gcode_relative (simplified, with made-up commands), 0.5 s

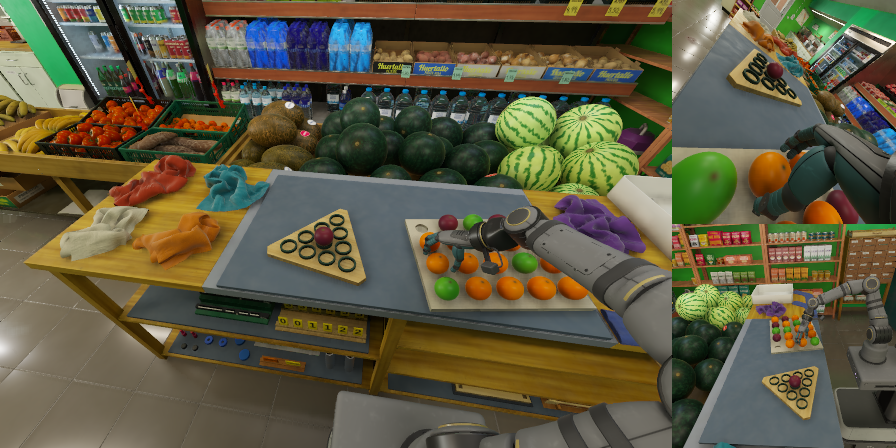R 467 -30 64, 3 5 -100, 61 79 5, 62, tips 13 1 105, 18 76 105, 3 76 105. Base. Camera 21 170 576, 72 10 -69, 14 -99 0

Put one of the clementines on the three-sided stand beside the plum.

G91 G1 X0.4 Y0.5 Z-2.0 A-0.4 B0.0 C-0.4 S36.6
M100 (thumb) 0.0 5.9 0.0
M100 (index) -1.0 -2.8 -0.1
M100 (middle) 0.1 -7.6 0.0
